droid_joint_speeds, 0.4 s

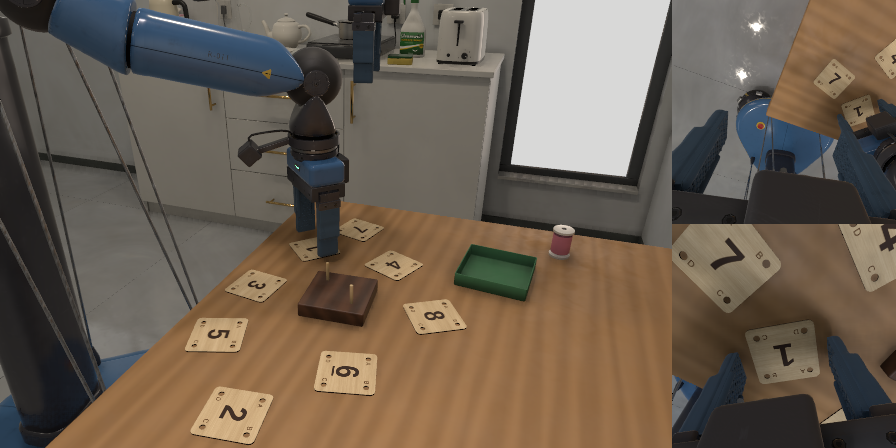R joints -19 12 64 0 -76 -15, 471 -78 804, 0 0 -100, 56 -83 -1, 73. L joints -16 19 93 0 -112 16, 522 91 1012, 0 0 -100, 0 -100 0, 94. Torso joints 820. Camera 617 -744 1151, -15 89 -44, 99 17 0

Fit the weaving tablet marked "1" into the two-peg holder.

[0.00, 0.04, -0.16, 0.00, 0.12, 0.00, 0.22, 0.00, 0.00, 0.00, 0.00, 0.00, 0.00, 0.00, 0.000]
